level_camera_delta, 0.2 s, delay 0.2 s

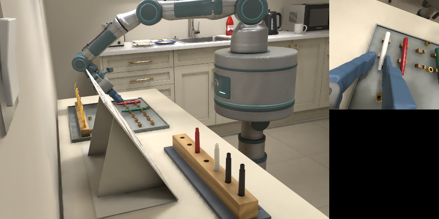R -235 416 1499, 58 79 18, 30 0 -95, 22. Base. Camera 444, -1 30 95, 100 4 0

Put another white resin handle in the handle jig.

R500500500500499500479 B500500500
